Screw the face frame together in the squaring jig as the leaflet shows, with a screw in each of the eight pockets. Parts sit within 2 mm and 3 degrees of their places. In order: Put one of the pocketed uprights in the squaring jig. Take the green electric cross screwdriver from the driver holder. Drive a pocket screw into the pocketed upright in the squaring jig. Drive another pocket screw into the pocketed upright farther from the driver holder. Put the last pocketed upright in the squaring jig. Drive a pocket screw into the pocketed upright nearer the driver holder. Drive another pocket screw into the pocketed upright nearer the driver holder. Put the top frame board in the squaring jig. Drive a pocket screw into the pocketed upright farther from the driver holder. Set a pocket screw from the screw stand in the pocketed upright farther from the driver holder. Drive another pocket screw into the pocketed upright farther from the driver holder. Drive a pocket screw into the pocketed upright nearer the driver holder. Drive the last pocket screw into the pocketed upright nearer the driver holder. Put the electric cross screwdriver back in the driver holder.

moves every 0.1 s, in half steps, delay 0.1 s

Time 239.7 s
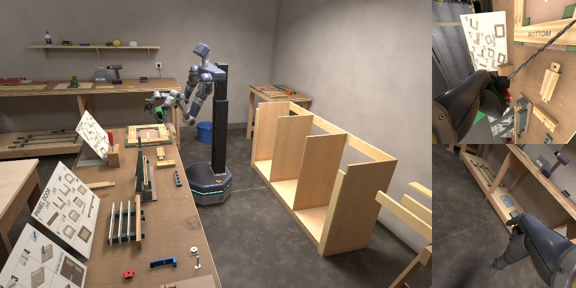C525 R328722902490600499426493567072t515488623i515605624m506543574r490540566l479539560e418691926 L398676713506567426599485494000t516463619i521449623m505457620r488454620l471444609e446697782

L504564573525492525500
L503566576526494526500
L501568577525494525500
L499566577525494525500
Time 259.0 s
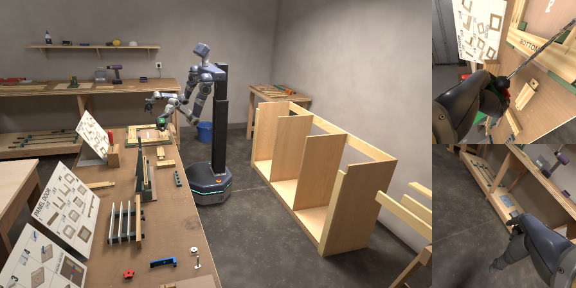C525 R328722902490600500426493567072t515488623i515605624m506543574r490540566l479539560e418691926 L398697722518580443598489516000t516463620i521450622m505457620r488454620l470445610e453701795

L488540593527492502500e527508516
L487540591526494500500
L488540586524494501500
L491536565517494501500
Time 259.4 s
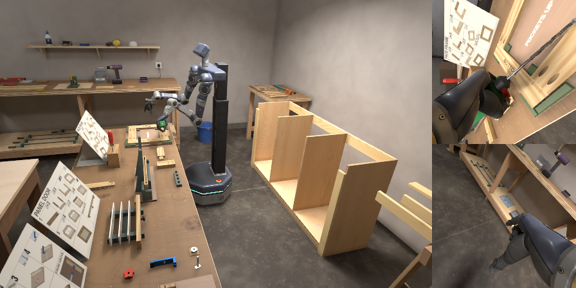C525 R328723902490600499426493567072t515488623i515605624m506543574r490540566l479539560e418691926 L395706743521590461597486519000t516463620i521450622m505457620r488454620l470445610e460703799

L495530541510496501500
L498520520506500501500
L500512507
L501504502
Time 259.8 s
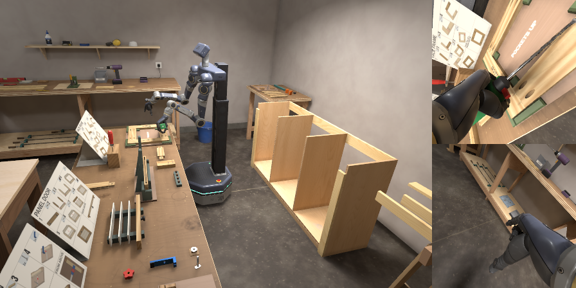C525 R328722902490600499426493567072t515488623i515605624m506543574r490540566l479539560e418691926 L393714753521593469597485521000t516463620i521450622m505457620r488454620l470445610e465704800

hold
hold
hold
Li499517492l502505499
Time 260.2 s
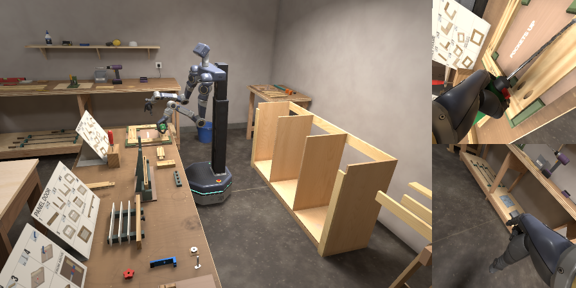C525 R328722902490600499426493567072t515488623i515605624m506543574r490540566l479539560e418691926 L393715753521593470597485520000t516463620i521450622m505457620r488454620l470445610e466704800

hold
L503498498
hold
L502498499
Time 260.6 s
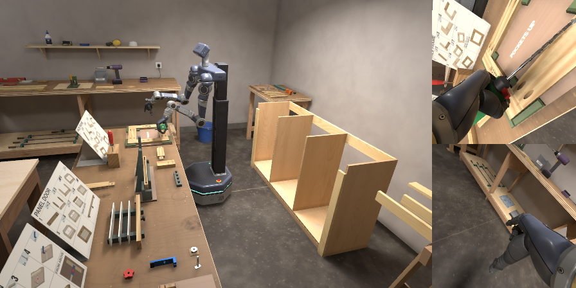C525 R328722902490600499426493567072t515488623i515605624m506543574r490540566l479539560e418691926 L393715753521593470597485520000t516463620i520450622m505457620r488454620l470445610e466704800

hold
hold
L501500502
L502502503
L502506503
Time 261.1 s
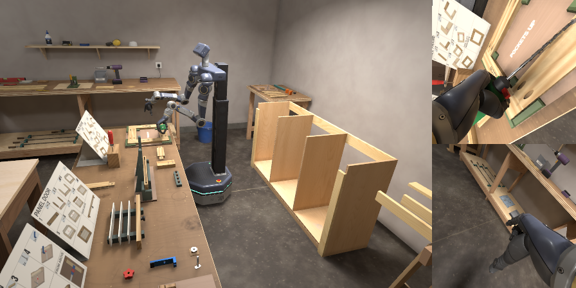C525 R328722902490600499426493567072t515488623i515605624m506543574r490540566l479539560e418691926 L393715753521593470597485520000t516463620i520450622m505457620r488454620l470445610e466704799

L502510503t497477491
L503510505
L502508506
L500506507
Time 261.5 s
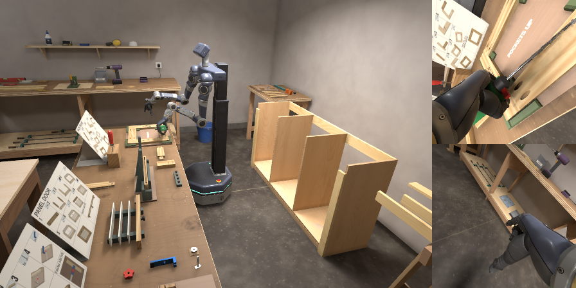C525 R328722902490600499426493567072t515488623i515605624m506543574r490540566l479539560e418691926 L393718754521593470597485520000t516464620i520450622m505457620r488454620l470445610e468704799

L499506510
L499504513
L498502515
L499502517
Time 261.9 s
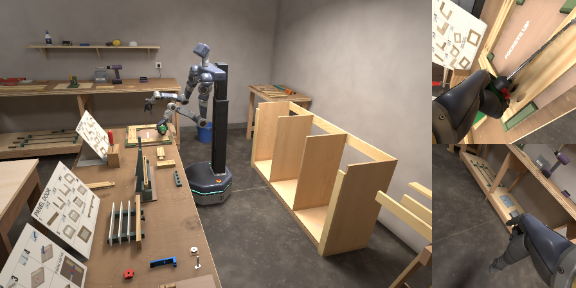C525 R328722902490600499426493567072t515488623i515605624m506543574r490540566l479539560e418691926 L393719756521593470597485520000t516464620i520450622m505457620r488454620l470445610e470704799

L499502517
L496502517
L496502517
L497502514
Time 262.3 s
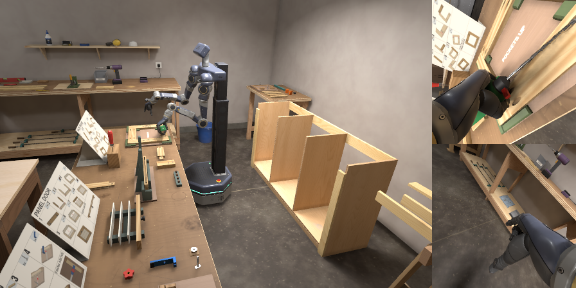C525 R328722902490600499426493567072t515488623i515605624m506543574r490540566l479539560e418691926 L392720760521593470597485520000t516464620i520450622m505457620r488454620l470445610e471704799

L499502513
L497502514
L493502519
L492502521499502498500
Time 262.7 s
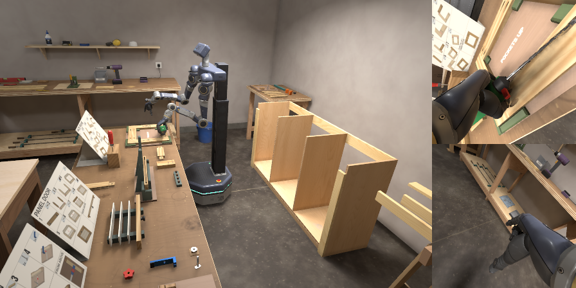C525 R328722901490599500426493567072t515488623i515605624m506543574r490540566l479539560e418691926 L392721761521593471597485521000t515464620i520450622m505457620r488454620l469445610e471704799

L493502526
L491500527t504475489i500516493l504505498
L491500527
hold
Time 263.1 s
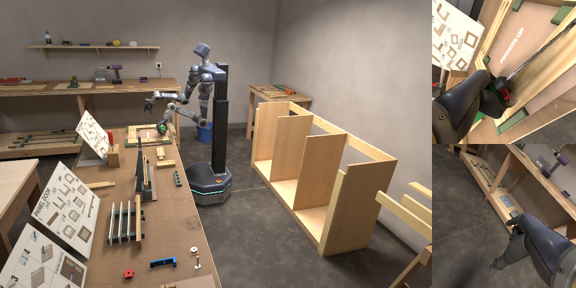C525 R328722901490599500426493567072t515488623i515605624m506543574r490540566l479539560e418691926 L391721762521594472597485521000t515464619i520450622m505457620r488454620l469445610e471704799

L489502528494502499500
hold
hold
hold
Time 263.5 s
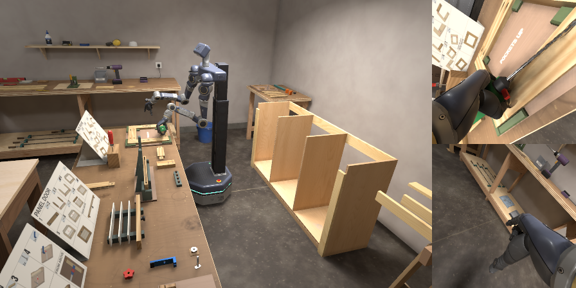C525 R328722901490599500426493567072t515488623i515605624m506543574r490540566l479539560e418691926 L391721762521594472597485521000t516464619i520450622m505457620r488454620l470446609e471704799

L489502528
hold
L490502530
hold
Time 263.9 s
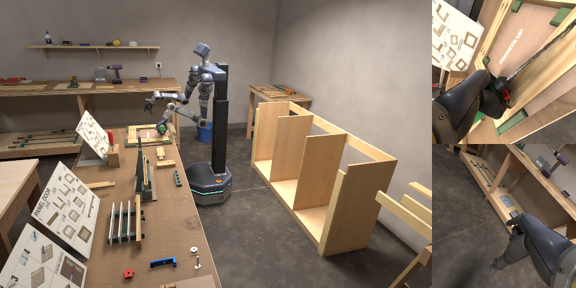C525 R328722901490599500426493567072t515488623i515605624m506543574r490540566l479539560e418691926 L391721762521594472597485521000t515464619i520451622m505457620r488454620l470446609e470704799

hold
L489502528
L489502528
hold
